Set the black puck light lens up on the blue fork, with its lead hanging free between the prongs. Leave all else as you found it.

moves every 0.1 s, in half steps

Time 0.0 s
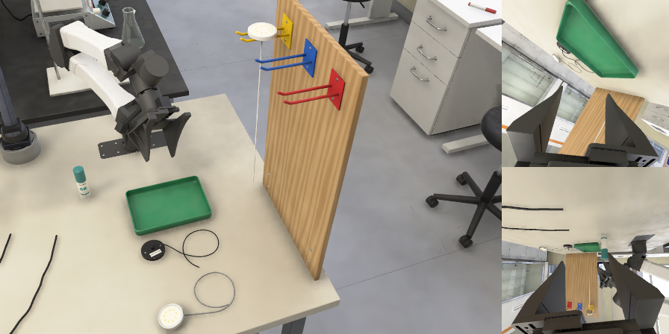C545 R364709437578563506482513597075 L456709464538555426569536563075

hold
L500494496502502497500
L502486489504506493500
L505472477512512484500
L507456459519520474500
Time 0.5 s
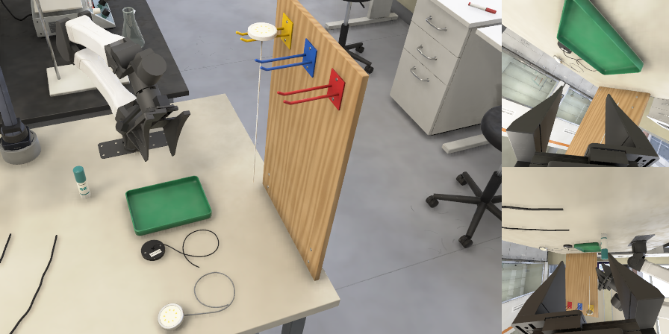C545 R364709437578563506482513597075 L456705461538557427575528560075

L511440438529530462500
L510432421539540454500
L509442408548548450500
L505468406557552451500
L501496413561554456500
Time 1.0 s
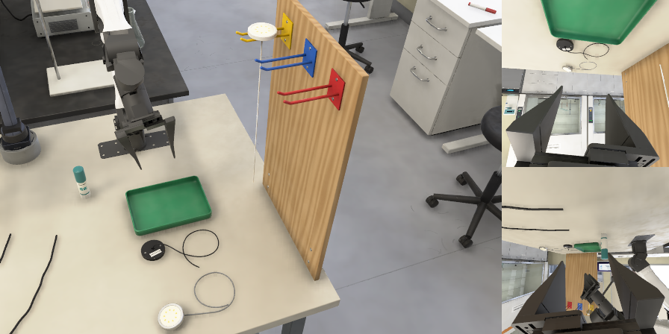C545 R364709437578563506482513597075 L458694444537566434592484536075

L499522423562554462500
L497538434564550467500
L494544442563548472500
L491548444564548474500
L489550450564548477500
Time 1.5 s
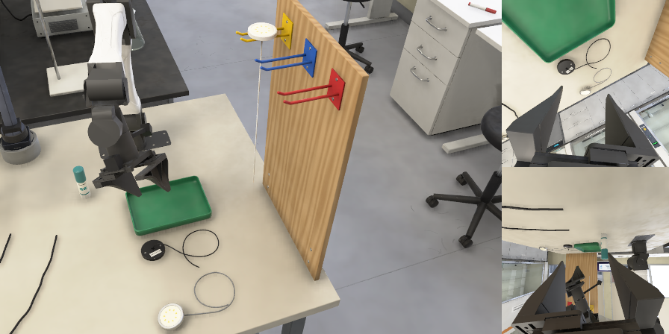C545 R364709437578563506482513597075 L457702427534586462586455475075

L487552456564548477500
L487552461563548479500
L489552465563548479500
L489548465563548479500
L490546467565546480500
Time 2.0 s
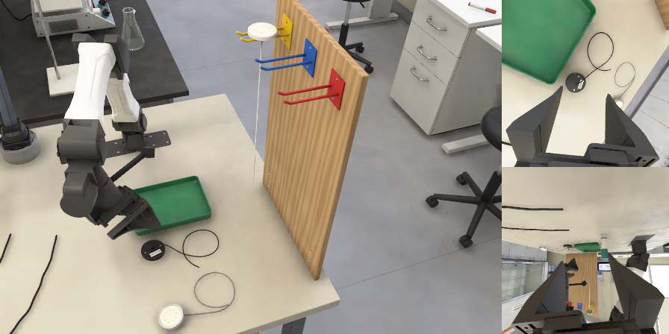C545 R364709437578563506482513597075 L454714417541591493558468425075

L492542471561546482500
L495534475555542485500
L495526478546536487500
L495520482535526489500
L498514489524518492500
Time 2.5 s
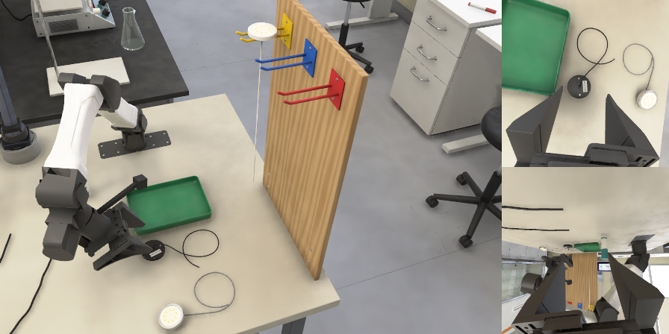C545 R364709437578563506482513597075 L453721412552584514532496405075

L499508494514510497500
L499504497
L499502497503502499500
hold
L500500500501500498497
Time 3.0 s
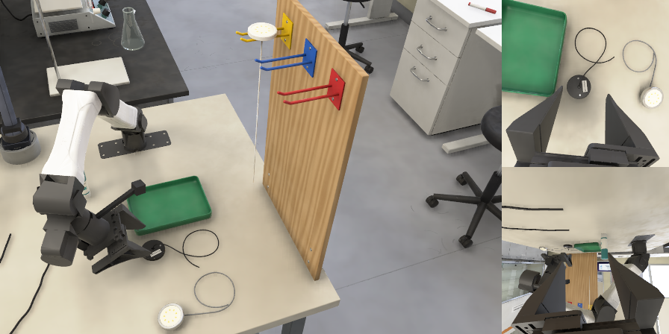C545 R364709437578563506482513597075 L452722412553583516529500404075

L502504504
L505510508500502500497
L508524510
L513538513
L519550515501502503500
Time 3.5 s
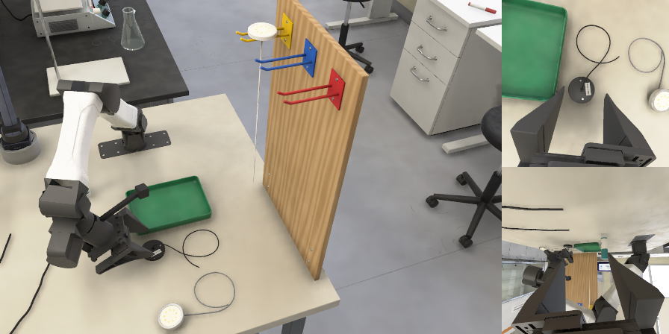C545 R364709437578563506482513597075 L454727414553583516528500404069

L519554515
L514546511
L508534505500502500500
L504520500
hold
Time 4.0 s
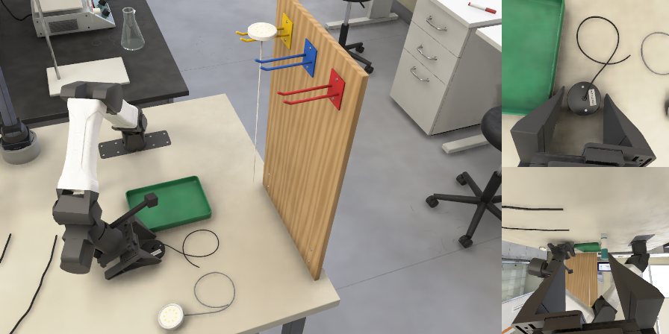C545 R364709437578563506482513597075 L457735416553584516527501404069

hold
L500504500500500500497
hold
L502504501502500501497
hold
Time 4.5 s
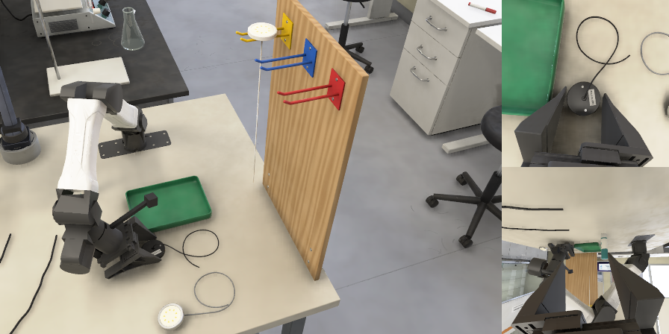C545 R364709437578563506482513597075 L457735416553583516527501404063

L500504500502500501497
hold
L500504500500500500497
hold
L500504500502500501497
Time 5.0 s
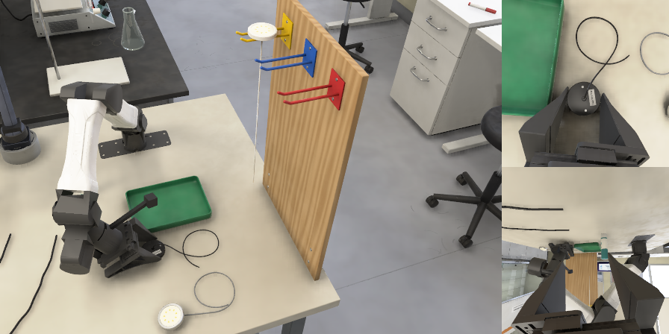C545 R364709437578563506482513597075 L457735416553583515527501404054

L499504502501500503500
L499504502501500503497
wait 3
L500496500
L500484500499500502500
L497464501493498503500
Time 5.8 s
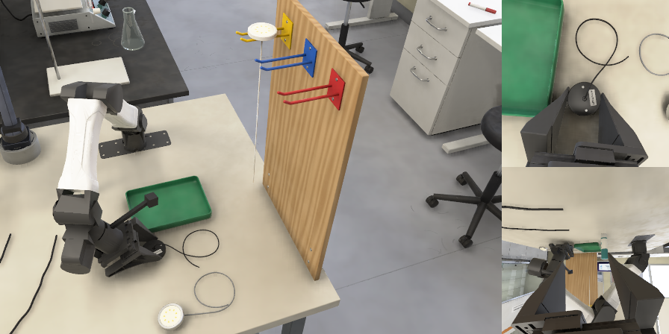C545 R364709437578563506482513597075 L457734416553583515527501404054

L497446501486498500500
L498432499474496500500
L504426498463494498500
L504422493454494497500
L507420493450492497500
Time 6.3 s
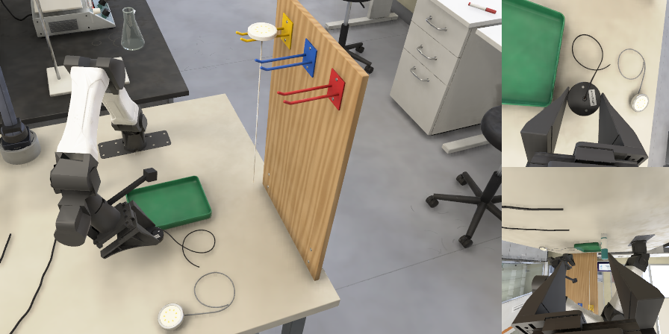C545 R364709437578563506482513597075 L457719415553585498530479407054

L509418494448490495500
L510420495447490494500
L513418494447490494500
L513418494447490494500
L515416495447490494500
